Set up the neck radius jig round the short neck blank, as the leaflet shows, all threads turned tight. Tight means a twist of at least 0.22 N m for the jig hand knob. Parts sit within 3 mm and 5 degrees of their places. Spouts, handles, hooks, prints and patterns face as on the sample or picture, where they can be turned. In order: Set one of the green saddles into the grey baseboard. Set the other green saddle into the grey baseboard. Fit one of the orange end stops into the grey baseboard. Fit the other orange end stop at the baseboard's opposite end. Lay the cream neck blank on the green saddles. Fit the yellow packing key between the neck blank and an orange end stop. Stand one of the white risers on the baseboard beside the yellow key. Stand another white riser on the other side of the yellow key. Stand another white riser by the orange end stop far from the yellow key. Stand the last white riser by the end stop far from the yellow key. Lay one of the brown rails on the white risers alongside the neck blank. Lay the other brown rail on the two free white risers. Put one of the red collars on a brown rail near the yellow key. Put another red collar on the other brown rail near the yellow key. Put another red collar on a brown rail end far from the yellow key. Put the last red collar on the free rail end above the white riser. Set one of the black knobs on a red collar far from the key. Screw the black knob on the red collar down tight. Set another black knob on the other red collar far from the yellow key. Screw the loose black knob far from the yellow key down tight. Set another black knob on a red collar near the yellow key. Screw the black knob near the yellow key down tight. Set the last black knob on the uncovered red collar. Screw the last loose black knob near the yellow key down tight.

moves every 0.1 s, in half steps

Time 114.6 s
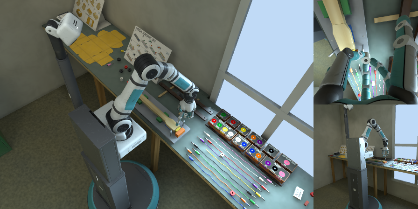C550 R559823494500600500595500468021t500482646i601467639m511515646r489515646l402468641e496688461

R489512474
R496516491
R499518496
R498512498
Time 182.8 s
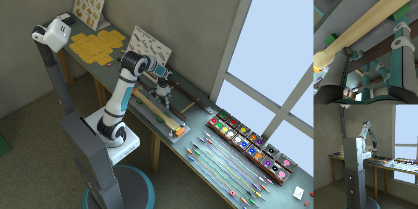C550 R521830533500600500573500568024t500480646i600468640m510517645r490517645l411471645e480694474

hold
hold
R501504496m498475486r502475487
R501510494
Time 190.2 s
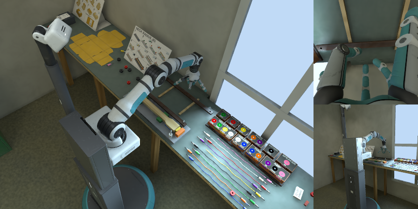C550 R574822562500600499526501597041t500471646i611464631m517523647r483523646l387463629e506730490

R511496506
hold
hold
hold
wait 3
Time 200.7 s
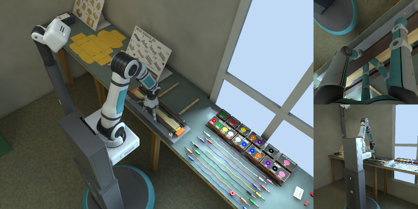C550 R499832511490599509574501567024t500478646i598468641m513514646r490515644l400468640e471685459

R503508493502500502500
R503508493
R503508493t501534476r491477491
R503506495
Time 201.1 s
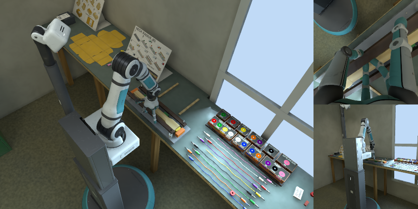C550 R499833511490599510574501567024t500478646i598468641m513514646r490515644l400468640e472685461

hold
hold
hold
R503510493t501533477r490478492
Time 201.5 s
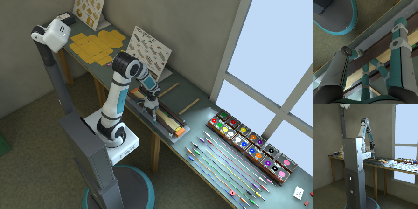C550 R499834511490599510574501567024t500478646i598468641m513514646r490515644l400468640e472686461

R503518493t501532478m502475487r490479493
R503522493
R503524493t500529481m484482485r513483487
Rt500529482
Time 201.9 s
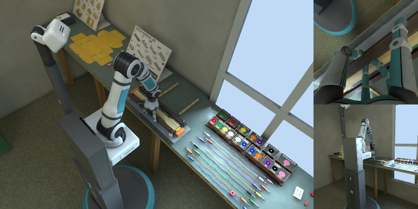C550 R499836511490599510574501567023t500478646i598468641m512515645r491515644l400468640e474687463

R501518496t500530481
Rt500530480m488479485r509480487
hold
Rm492477486r507479487
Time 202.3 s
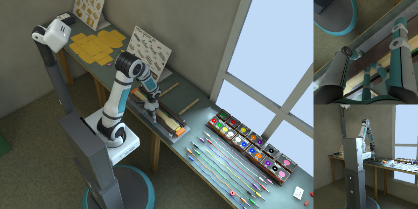C550 R499838511490599509574501567021t500479646i598468641m507516644r494516643l400468640e475688464

hold
R499500496m494477487r506479488
R499510496t500528482r505479488
R500518498t500508495m492493493r507494495
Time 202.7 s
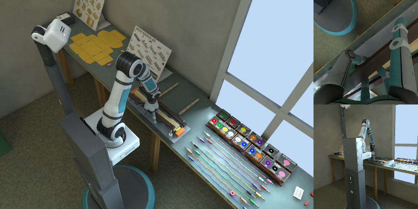C550 R499840511490599510574501567000t500496637i598468641m507504640r494504639l400468640e476688465

R500520498t500506497m493495495r506496496
R500514498t500505498m494496497r505497498
R502506498t500504500i501500499m495496499r504498500
Rt500498502m498501501r502501502
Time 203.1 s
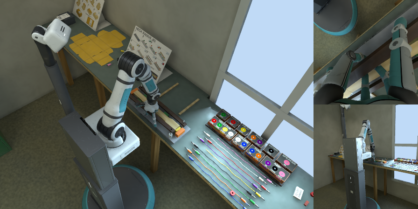C550 R499843511490599510574501567000t500495640i597468642m506506642r494506641l400468640e477690468

Rt500499502m497499501r502501502
Rt500498502m498500501r501502502
Rt500497503i505498497m499501501r500503502
Rt500497503i508498495m500502501r500503502l498499498
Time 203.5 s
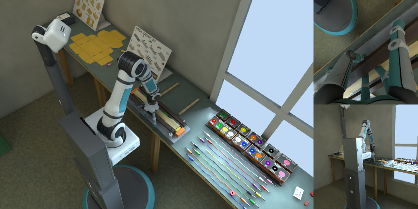C550 R499843511490599510574501567004t500491644i596469643m507508645r493508644l400468640e477690468

Rt500497502i509497493r499503502l496498497
R500496498i509497493m500501501l494498495
Ri507498494m500501501r499502501l492498494
Rt500499501i503499498l493498494
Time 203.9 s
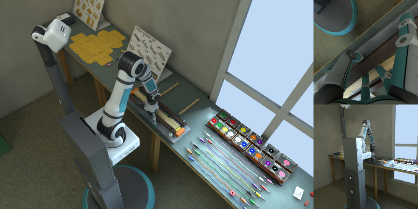C550 R499843511490599510574501567009t500488645i605466636m507510646r492510646l397467638e477690468

R499498496i502499498l493498494
Ri502499499r500501501
Ri502499498l494498495
Rt500489498m505507500r496507500
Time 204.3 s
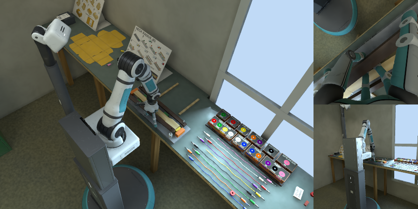C550 R499843511490599510574501567011t500487646i607465634m507511646r491512646l393466635e477690467

Rr495507500
Rt500489498l498499498
Rt500489501m505506500r495507501
Rm506507500r494508501
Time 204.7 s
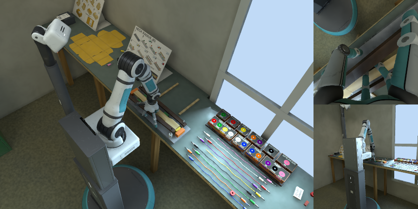C550 R499843511490599510574501567030t500475644i608465633m512517646r487518646l390464632e477690467

Rt500495502m506507500
Rr495507500
Rm502503501r494509500
Rr494509500
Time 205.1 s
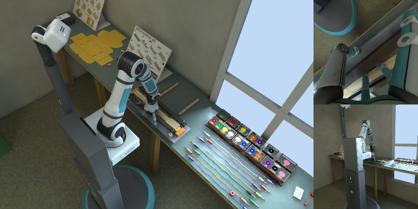C550 R499843511490599510574501567044t500470646i608465633m518524646r482524645l390464632e477690467

Rr493511501
Rr494510503
Rr497506503
Rr501500503
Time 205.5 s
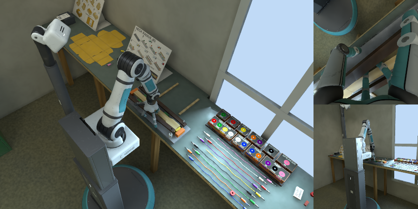C550 R499843510490599510574501567047t500469646i608465633m518524647r480527646l390464632e477690467

R502498500498498498500r504496502
R500490502493498493500r506494501
R497484505488498488500r506493500
R495480505483496485500r501498499
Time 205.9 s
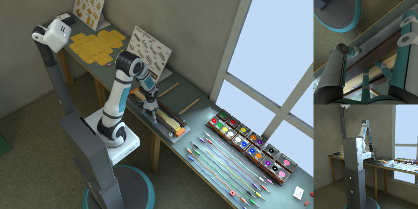C550 R499840511497600503573500568042t500469646i608465633m518524647r486521648l390464632e474689468

R496480503483496483500r498502499
R498482502485498484500r496503499
R498486502490498490500r497503500
R500492500
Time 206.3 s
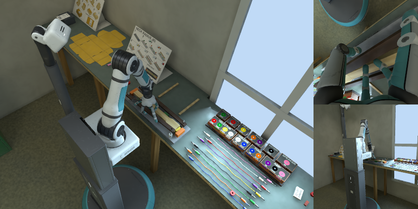C550 R499837512507600493572500570044t500469646i608465633m518524647r482524647l390464632e470688469

hold
hold
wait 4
R500500498
hold
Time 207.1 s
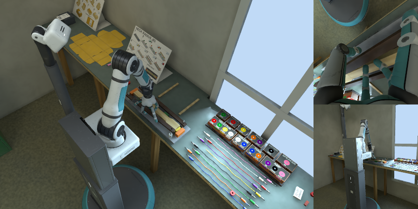C550 R499837512507600493572500570045t500469646i608465633m518524647r482524647l390464632e470688469

hold
hold
R499498496t500503500i505499496m497497500r503497500l497499497
Rt500507500m495494500r505494500
Rt500510500m494491500r506491500
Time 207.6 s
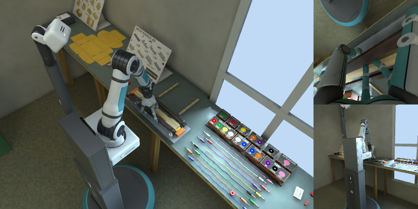C550 R499837512507600493572500570036t500474647i612464630m515521647r485521647l388464630e470688469

Rt500510500m497495499r503495499
Rt500505500m496495499r504495499
Rt500505497i499500500m496495497r504495497l501500501
Rt500516490i497501503m490486492r510486492l505502505
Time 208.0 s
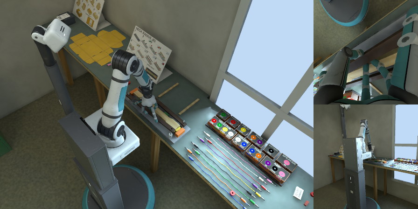C550 R499837512507600493572500570028t500478647i612464630m512518647r488518647l387463629e470688469

Rt500525483i494502505m486480486r514480486l506502505
Ri494502505m488481487r512481487l506502505
Rt500525484i494502505m490481487r510480487l506502505
Ri494502505m491480488l506502505
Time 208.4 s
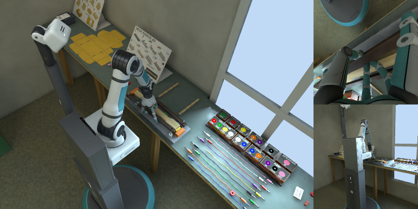C550 R499837512507600493572500570023t500479646i607466635m509517646r491517646l394465635e470688469

Rt500526483i494502505m491479487r509479487l506502505
Ri494502504l506502504
Ri494502504m492479487r508478487l505502503
hold
R500496498i494502503m492478487r507478487l505501503
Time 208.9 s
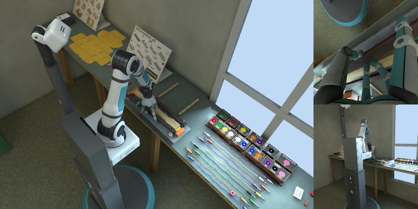C550 R499837512507600493572500570023t500479646i599468641m509517646r491517646l402468641e470688469

R499494496502502500500i495501503m493478487l505502503
R499492494504502499500
R497492492504502499500i495501502r507478487l503501502
R497494494504502499500i497501501m494478487r506477487l503501501
